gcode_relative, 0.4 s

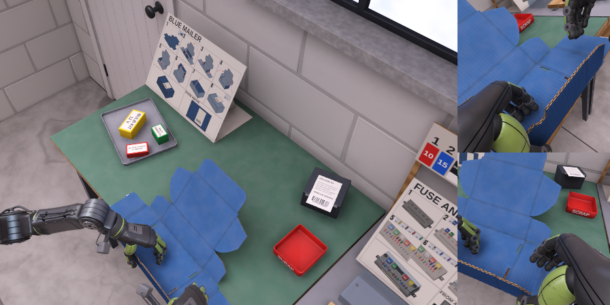R 417 -154 926, -4 47 -88, 100 -2 -6, 52, tips 15 13 125, 21 80 125, 4 80 125, -12 81 122, -28 83 109. L 427 14 871, -15 -22 -96, -87 50 2, 54, tips 15 -10 124, 21 -78 125, 4 -79 124, -12 -73 120, -28 -76 109. Base. Camera 236 -542 2012, 43 47 -77, 74 -67 0

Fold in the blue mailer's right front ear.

T1 G91 G1 X26.0 Y9.7 Z-28.2 A0.0 B0.0 C-1.1 S51.5
T2 G91 G1 X0.0 Y0.0 Z0.0 A0.0 B0.0 C0.0 S52.8
